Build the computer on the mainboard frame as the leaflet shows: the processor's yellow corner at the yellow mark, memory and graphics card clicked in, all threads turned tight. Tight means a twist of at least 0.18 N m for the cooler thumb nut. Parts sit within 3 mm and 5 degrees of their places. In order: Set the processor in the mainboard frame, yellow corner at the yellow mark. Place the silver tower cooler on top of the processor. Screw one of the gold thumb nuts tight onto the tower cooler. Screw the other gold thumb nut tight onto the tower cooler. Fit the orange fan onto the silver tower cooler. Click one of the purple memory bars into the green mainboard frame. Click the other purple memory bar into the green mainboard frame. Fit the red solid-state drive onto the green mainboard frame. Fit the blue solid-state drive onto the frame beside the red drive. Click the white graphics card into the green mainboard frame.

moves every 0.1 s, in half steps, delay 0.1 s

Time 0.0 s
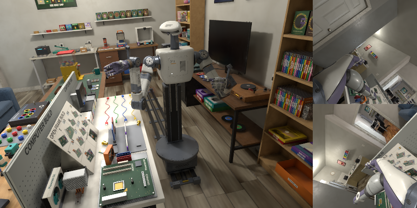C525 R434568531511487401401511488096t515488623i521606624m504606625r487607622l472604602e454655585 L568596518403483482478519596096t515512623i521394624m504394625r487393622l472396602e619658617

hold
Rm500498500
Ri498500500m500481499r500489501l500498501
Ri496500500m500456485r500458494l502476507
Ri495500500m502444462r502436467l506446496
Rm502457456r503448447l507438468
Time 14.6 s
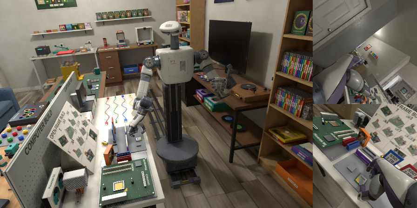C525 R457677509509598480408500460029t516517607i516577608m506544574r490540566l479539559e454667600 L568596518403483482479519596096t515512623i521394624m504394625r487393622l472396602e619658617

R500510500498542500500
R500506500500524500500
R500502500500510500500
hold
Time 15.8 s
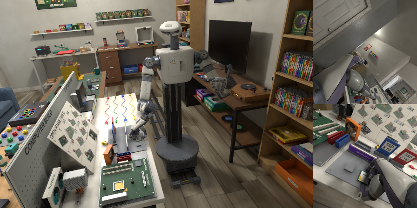C525 R457684508505597478402500479029t516517607i516577608m506544574r490540566l479539559e460668600 L568596518403483482479519596096t515512623i521394624m504394625r487393622l472396602e619658617

hold
Rt499499500
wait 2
R500502500e492496500
R500494500t500505500i501495500
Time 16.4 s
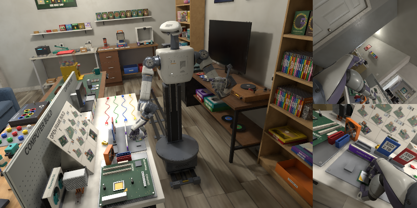C525 R457684509505597478402500479029t517517607i516577608m506544574r490540566l479539559e460668600 L568596519403483482479519596096t515512623i521394624m504394625r487393622l472396602e619658617

R500492498
Ri501495500
Rt500503500i500495500
Ri500495500
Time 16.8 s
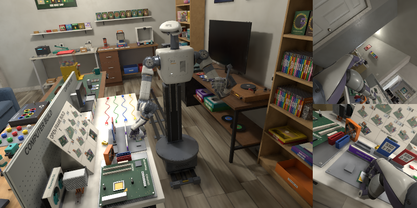C525 R457683508505597478402500479022t516522606i517572608m506544574r490540566l479539559e459667599 L568596518403483482479519596096t515512623i521394624m504394625r487393622l472396602e619658617

Ri500495500
Rt501502500i500498500
Rt501503500i500501500
Rt500500499i500499500
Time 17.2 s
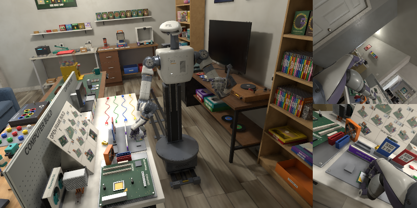C525 R457683508505597478402500479017t517524607i517568608m506544574r490540566l479539559e459667599 L568596518403483482479519596096t515512623i521394624m504394625r487393622l472396602e619658617

Rt500501499i501496499m500500499r500500499
Rt500503498i501493497m500500497r500500497l500500498
Rt500505498i501493497
Rt500506498i501492497m500500497r500500497l501500497
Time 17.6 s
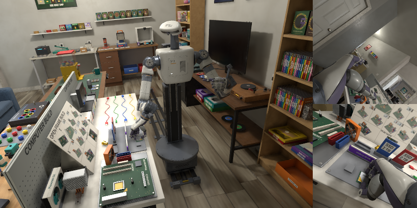C525 R457683508505597478402500479017t517524606i517568608m506544572r490540564l479539558e459667599 L568596518403483482479519596096t515512623i521394624m504394625r487393622l472396602e619658617

Rm500500497r500500497
Rm500500497l501501498
Rm500500497r500500497l500500498
hold
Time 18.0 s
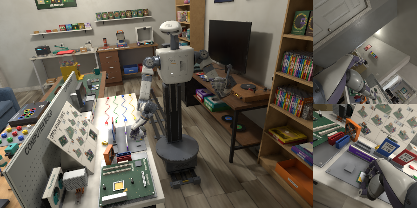C525 R457683508505597478402500479017t517524607i517568608m506544568r490540560l479539555e459667599 L568596518403483482479519596096t515512623i521394624m504394625r487393622l472396602e619658617

Rm500500497r500500497l500500498
R500498500
R500490500
R500482500m500501497r500501498l500501498
R500474500
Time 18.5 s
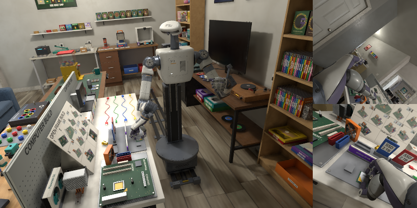C525 R457682508505597478402500479017t517524607i517568608m506544565r491540558l479540553e459667599 L568596518403483482479519596096t515512623i521394624m504394625r487393622l472396602e619658617

R500472500
R500468500r499502499l500501499
R498474500
hold
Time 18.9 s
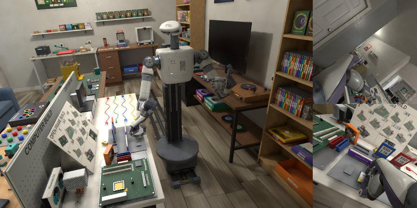C525 R457676508505597478402500479018t517524607i517568608m506545563r490541556l478541551e459666597 L568596518403483482479519596096t515512623i521394624m504394625r487393622l472396602e619658617

R500498500
hold
hold
R499500502
R497500503 B500500501
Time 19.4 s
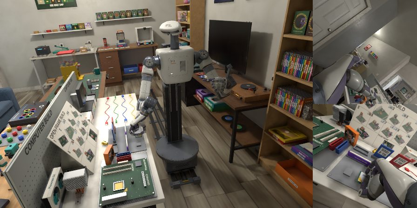C525 R457675508505597478402500479018t517524607i517568608m506545563r490542556l478541551e459666596 L568596518403483482479519596096t515512623i521394624m504394625r487393622l472396602e619658617

R491500506 B501500503
R488500509500502500500 B502500505
R484500512500504500500 B502500507
R482500513500504500500 B502500509
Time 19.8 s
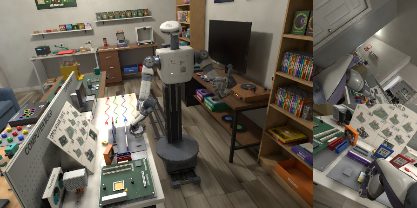C525 R457675509505597478402500479018t517524607i517568608m506545563r490542556l478541551e459666597 L569596518403483481478519596096t515512623i521394624m504394625r487393622l472396602e619658617

R477500516500504500500 B503500510
R472500519500504500500 B504500511
R468500522500506500500 B504500513
R465500525500506502500 B504500515
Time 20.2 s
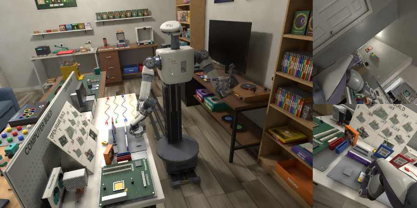C525 R457676509505597478402500479018t517524607i517568608m506545563r490542556l478541551e459667596 L575596518404483477474519595096t515512623i521394624m504394625r487393622l472396602e622658619

R463498527500506502500 B505500516
R462498528500508500500 B505499517
R458500531500508500500e473504523 B506499518
R454502532500508500500e469504526 B506500519
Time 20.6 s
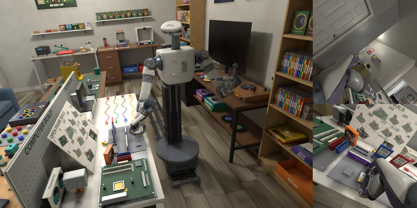C525 R457675509504597478402500479018t517524607i517568608m506545563r490542556l478541551e458668595 L582596519405483473470519593096t515512623i521394624m504394625r487393622l472396602e624658622

R451500535500508500500 B506500520
R451500537500510500500 B506499522
R448500539500510500500 B507499523
R446500540500510500500 B508499523
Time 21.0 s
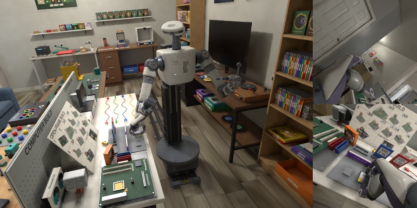C525 R457675509504597478402500479018t517524607i517568608m506545563r490542556l478541551e457669594 L592596520407483467464519591096t515512623i521394624m504394625r487393622l472396602e627658625

R446500542502510500500 B508499524
R446500542502510500500 B508499525
R445500544500510500500e468502539 B507498525
R445500544500510502500e467500541 B507498525
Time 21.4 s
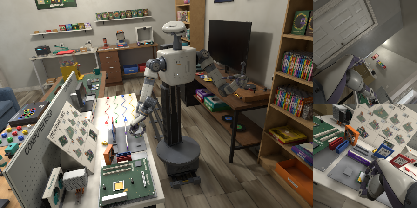C525 R457675508505597478402500479018t517524607i517568608m506545563r490542556l478541551e457670593 L603596521410483460457519588096t515512623i521394624m504394625r487393622l472396602e630658629

R441500545500510502500 B508499525
R445500544500510500500 B508498526
R447500544500512500500 B508497526
R445500544500512500500t499506498r500501500 B508498526
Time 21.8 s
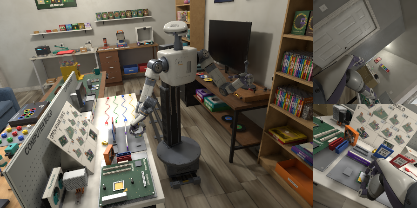C525 R457675508504597478402500479018t517524607i517568608m506545563r490542556l478541551e458671593 L613596524413483454451519585096t515512623i521394624m504394625r487393622l472396602e633658633

R445500544500510500500e477500543 B507498525
R447500544500510500500e475498543 B507497525
R447500544500510500500 B507498525
R448500541500510500500 B507498524
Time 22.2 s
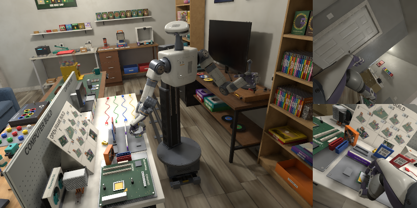C525 R457675508505597478402500479018t516524607i517568608m506545563r490543556l478541551e458671594 L623596527417483448445519581096t515512623i521394624m504394625r487393622l472396602e635658638

R452500540502510501500 B507497523
R452500540500510502500 B507497522
R454500538500510500500 B506497522
R457500535500508500500e487496538 B506497521
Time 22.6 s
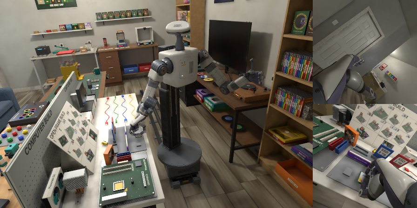C525 R457676508504597478402499479018t516524607i517568608m506545563r490543556l478541551e460671594 L631596530420483443440519578096t515512623i521394624m504394625r487393622l472396602e636658640

R459500535500508500500e486494534 B506498520
R462500532500508500500e488496534 B505498518
R464500529500508500500 B504497517
R465500527500506500500 B504498516
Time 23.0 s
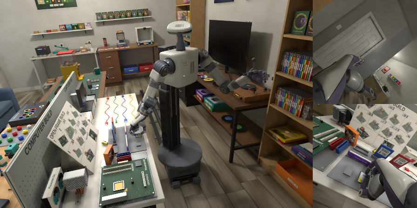C525 R457675508505597478402500479018t516524607i517568608m506545563r490543556l478541551e461670595 L638596533423483438436519574096t515512623i521394624m504394625r487393622l472396602e637658644

R469500526500506500500 B504498515
R477498522500506502500 B503498513
R478498520 B503498511
R480500517500504500500 B503499510
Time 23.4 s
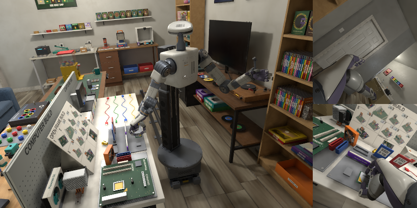C525 R457675508504597478402499479018t516524607i517568608m506545563r490543556l478541551e463670595 L643596536426483435433519572096t515512623i521394624m504394625r487393622l472396602e637658647

R481500515 B503499509
R486500512500504500500 B502499507
R490500509 B501499505
R493500506 B500499503
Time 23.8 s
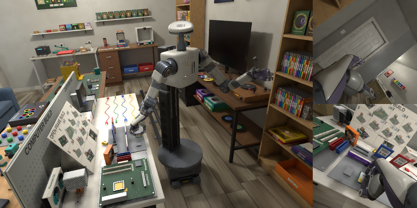C525 R457675508504597478402499479018t516524607i517568608m506545563r490543556l478541551e464670595 L646596538427483434431519570096t515512623i521394624m504394625r487393622l472396602e638658648

R497500503
hold
hold
hold
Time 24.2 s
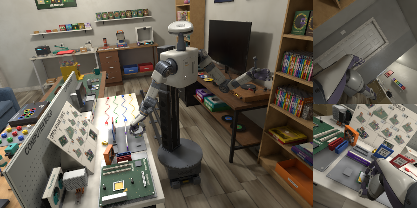C525 R457675508504597478402499479018t516524607i517568608m506545563r490543556l478541551e464670596 L646596538428483433431519570096t515512623i521394624m504394625r487393622l472396602e638658649

hold
R499480494
R497460488
R496450476
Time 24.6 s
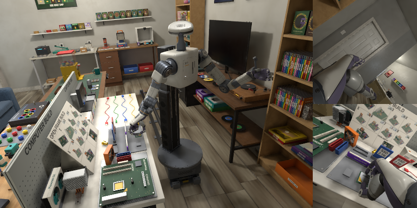C525 R456672507504597478402499479018t516524607i517568608m506545563r490543556l478541551e464669592 L646596538427483433431519570096t515512623i521394624m504394625r487393622l472396602e638658649

R496454466
R494456460e518502430
R492452449e572520406
R489448431e593516383
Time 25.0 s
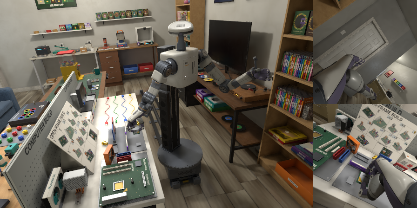C525 R455662500504597478402500479018t516524607i517568608m506545563r490543556l478541551e468670578 L646596538427483433431519570096t515512623i521394624m504394625r487393622l472396602e638658649

R487446413498502499500e576494372
R485448403e534470385
R483452403
R482454401
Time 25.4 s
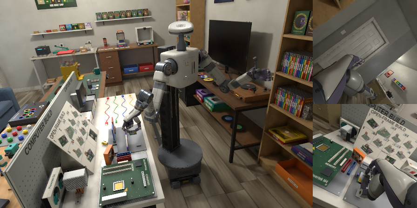C525 R452652481505597477402500479018t516524607i517568608m506545563r490543556l478541551e478665554 L646596538428483433431519570096t515512623i521394624m504394625r487393622l472396602e638658649

R482458401
R483460397498500499500
R483462397
R483464397
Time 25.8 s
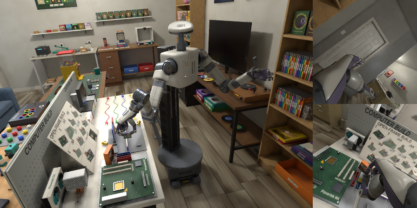C525 R449644460506597477402501480018t516524607i517568608m506545563r490543556l478541551e476653538 L646596538428483433431519570096t515512623i521394624m504394625r487393622l472396602e638658649

R485466397496500501500
R485468397e494422442
R485468395496500499500
R485470395
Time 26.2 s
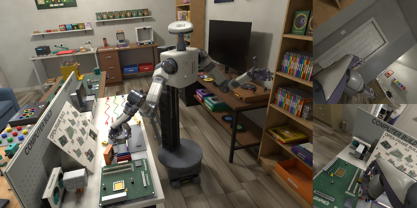C525 R445637439506597476402501480018t516524607i517568608m506545563r490543556l478541551e476636525 L646596538428483433431519570096t515512623i521394624m504394625r487393622l472396602e637658649

R486476399
R487482406
R490490418
R492504434
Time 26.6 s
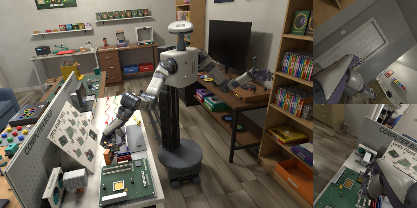C525 R442633421506597476402501480018t516524607i517568608m506545563r490543556l478541551e479616514 L646596538428483433431519570096t515512623i521394624m504394625r487393622l472396602e637658649

R495514454
R500512475
R502504489
hold
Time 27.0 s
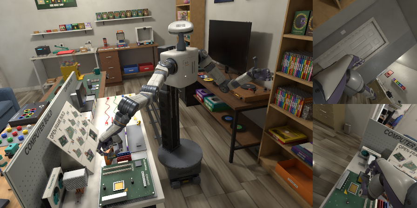C525 R441635415506597475402501480018t516524607i517568608m506545563r490543556l478541551e482606512 L646596538427483433431519570096t515512623i521394624m504394625r487393622l472396602e637658649

R501500498498500500500
hold
R502500500
R502504500 L500504500
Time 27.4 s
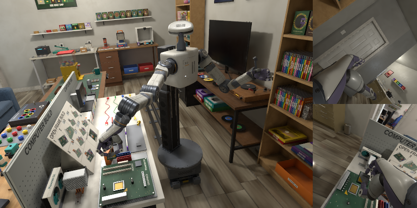C525 R441635415506597475402501480018t516524607i517568608m506545563r490543556l478541551e482606512 L646596538427483433431519570096t515512623i521394624m504394625r487393622l472396602e637658649

R502514500e496514501 L500514500e500514500
R500528500e496528501 L500528500e502530500
R498542500e498542500 L500542500e502542500
R500552500e498548500 L500550500e498548500
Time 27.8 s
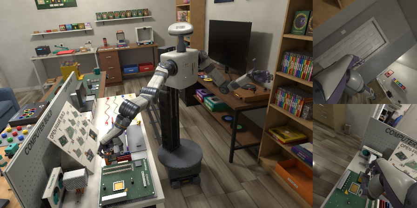C525 R441640415506597475402501480018t516524607i517568608m506545563r490543556l478541551e481611512 L646601538428483433431519570096t515512623i521394624m504394625r487393622l472396602e637663649

R500554500e498552500 L500556500e494550501
R500548502e500548500 L500550500e498548500
R500544500e500544500 L500544500e500544500
R500542500e500542500 L500542500e502542500
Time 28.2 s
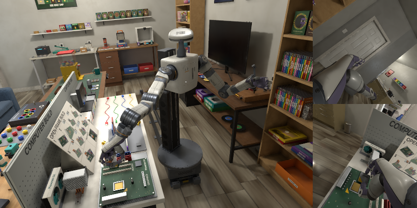C525 R442650415506597475402501480018t516524607i517568608m506545563r490543556l478541551e481621512 L646611538428483433431519570096t515512623i521394624m504394625r487393622l472396602e637673649

R500544500e500542500 L500544500e500544500
R500542500e500542500 L500542500e500542500
R500542500e500542500 L500542500e500542500
R500542500e500544500 L500544500e500544500
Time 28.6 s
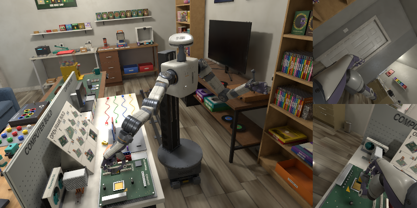C525 R442659414506597475402501480018t516524607i517568608m506545563r490543556l478541551e481630512 L646620538428483433431519570096t515512623i521394624m504394625r487393622l472396602e637681649

R500544502e500544500 L500544500e500544500
R500542502e500542500 L500542500e500542500
R500540500e500540500 L500540500e500540500
R500532500e501534498 L500534500e503538497
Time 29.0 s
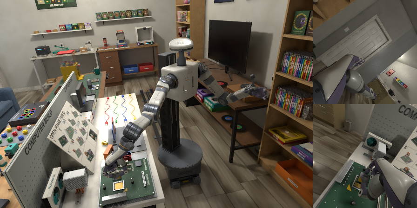C525 R442668415506597475402501480018t516524607i517568608m506545563r490543556l478541551e481639512 L646629538428483433431519570096t515512623i521394624m504394625r487393622l472396602e637690649

R500520500e501526498 L500520500e507530496
hold
L500500502
hold
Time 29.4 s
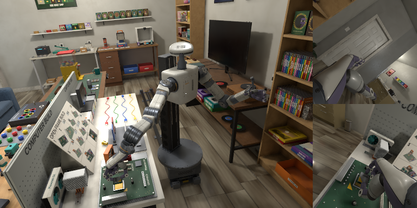C525 R442671414506597475402501480018t516524607i517568608m506545563r490543556l478541551e481642512 L646631538428483433431519570096t515512623i521394624m504394625r487393622l472396602e638694649

hold
hold
R500514502498500499500
R499526502493500498500
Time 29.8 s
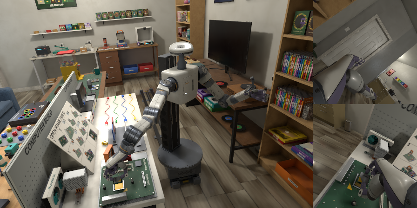C525 R442671415506596474402501480018t516524607i517568608m506545563r490543556l478541551e481643512 L646631538428483433431519570096t515512623i521394624m504394625r487393622l472396602e638694649

R499532502491502498500
R499530502492502500500
R500518502496500499500
hold
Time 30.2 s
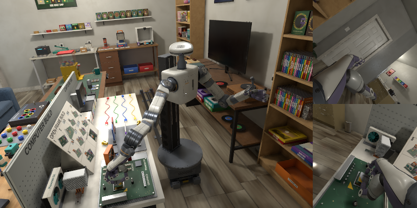C525 R441677415507595469402501481018t516524607i517568608m506545563r490543556l478541551e479652515 L646631538427483433431519570096t515512623i521394624m504394625r487393622l472396602e638694649

L500500500
R500500500
hold
R500502500502500501500
R500502500507500504500
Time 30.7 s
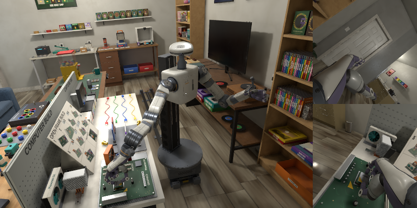C525 R441677415507595469402501480018t516524607i517568608m506545563r490543556l478541551e479651514 L646631538428483433431519570096t515512623i521394624m504394625r487393622l472396602e638694649

R501504498512502507500
R501506498514502507500
R500512498510500506500
R500516500
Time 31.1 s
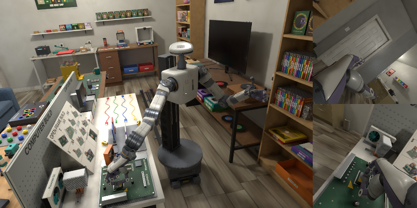C525 R441678415503597477402499481018t516524607i517568608m506545563r490543556l478541551e481645512 L646631538428483433431519570096t515512623i521394624m504394625r487393622l472396602e638694649

R500516500
R500510500
hold
hold
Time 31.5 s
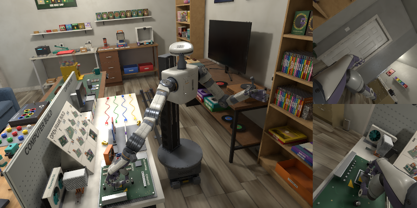C525 R441680415502597477402498481018t516524607i517568608m506545563r490543556l478541551e482645512 L646631538428483433431519570096t515512623i521394624m504394625r487393622l472396602e638694649

R500502500
Rt500505498i501494499
Rt500502499i500498499
Rt500499500i500501500
Rt500496500i500503500
Rt499495501i499504500
Rt499496500
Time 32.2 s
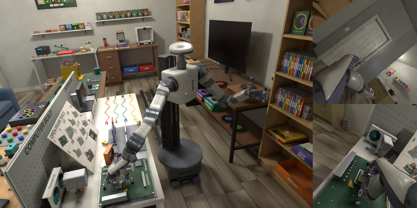C525 R441680415502597478402498481020t516522607i517570608m506545563r490543556l478541551e482645512 L646631538427483433431519570096t515512623i521394624m504394625r487393622l472396602e638694649

hold
Rt500498500i500501500
R500498500t500498500
R500486500
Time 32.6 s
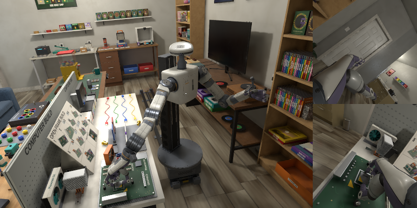C525 R441680415502597478402498481025t516519607i517572608m506545563r490543556l478541551e482645512 L646631538427483433431519570096t515512623i521394624m504394625r487393622l472396602e638694649

R500470500t500501500i500501500m500500502r500499501l500499501
R500452500m500499506r500500503l501498503
R500444500t501502500m500498507r500499504l500498505
R500450500m500499507r500497504
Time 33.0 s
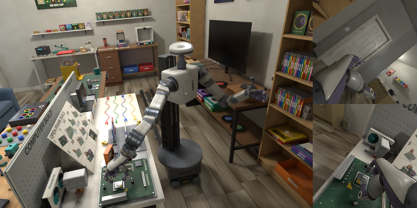C525 R441673415502597478402498481024t516520607i516573608m506544566r490542558l478540553e482643512 L646631538428483433431519570096t515512623i521394624m504394625r487393622l472396602e638694649

R500464500m500500506r500498506l500500502
R500480500l500501503
hold
Rm500500501r500500502
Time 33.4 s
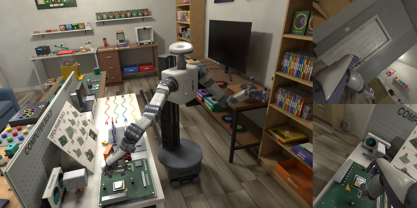C525 R441667415502597478402498481023t516520607i516573608m506544573r490540564l478540557e483638511 L646631538428483433431519570096t515512623i521394624m504394625r487393622l472396602e638694649

Rl501500501
Rr500500501
Rt500500501i500501502m500500501
Rt501495508i500507510m499501512r500499505l500499502
Rt503484516i501519516m498509532r499502527l501497514
Rt501474515i502526513m498538547r497528551l499508538
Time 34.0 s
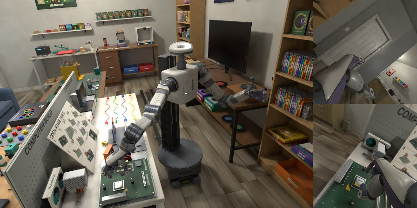C525 R441667415502597478402498481025t517520609i516576612m506543577r490540567l479540559e483638511 L646631538427483433431519570096t515512623i521394624m504394625r487393622l472396602e638694649

Rt499474508i504521506m498560538r497561549l495540547
Ri504510501m499553519r498561529l491562531
Rt497493499i503506499m500527502r500536507l494553509
Rt498496499m500510499r501515498l499528495
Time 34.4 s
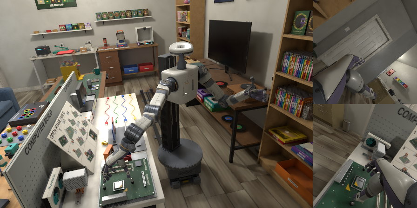C525 R441667415502597478402498481096t517491623i520603625m504601626r487596623l472585609e483638511 L646631538427483433431519570096t515512623i521394624m504394625r487393622l472396602e638694649

Rr500508498l500511495
Rt500498500l500506496
R498494499502498500500t500515501i500487501m501490500r500492500l500492504
R492478500505492503500t500518501i500483501m501488500r500487500
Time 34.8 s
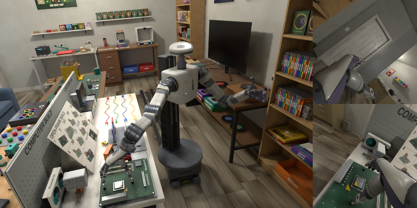C525 R441667415502597478402498481096t515488623i521606624m503606625r487606621l472602603e483638511 L646631538427483433431519570096t515512623i521394624m504394625r487393622l472396602e638694649

R484462500510482508500t500515501i500485501m500488500r500488500l500489505
R471456499516466517500i500494500m500488500r500489500
R463458499520454522500t500504500i500495500m500495500r500495500
R456464498521448528500t500503500i500497500m500495500r500495500l500499500
